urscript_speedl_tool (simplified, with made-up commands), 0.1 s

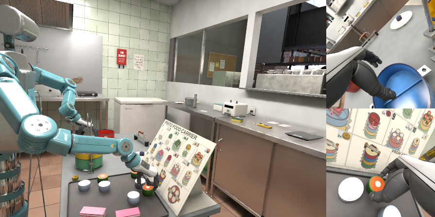R -35 463 747, 1 98 19, 100 0 -5, 28, tips 15 16 125, 15 75 126, 6 44 74. L -458 415 1174, 4 100 3, -88 5 -48, 81, tips 15 1 124, 21 -95 125, 4 -95 125. Base. Camera 1279, 1 16 99, 100 -6 0

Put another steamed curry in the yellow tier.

right: speedl(in_tool([0.000, 0.000, 0.000, 0.00, 0.00, 0.00]), a=5)
right: rq_move(222)
right: set_thumb([0.001, 0.021, -0.001])
right: set_index([0.002, -0.013, -0.001])
right: set_middle([0.000, 0.000, 0.000])
left: speedl(in_tool([0.000, 0.000, 0.000, 0.00, 0.00, 0.00]), a=5)
left: rq_move(39)
left: set_thumb([0.000, 0.000, 0.000])
left: set_index([0.000, 0.000, 0.000])
left: set_middle([0.000, 0.000, 0.000])
set_base([0.000, 0.000, 0.00])
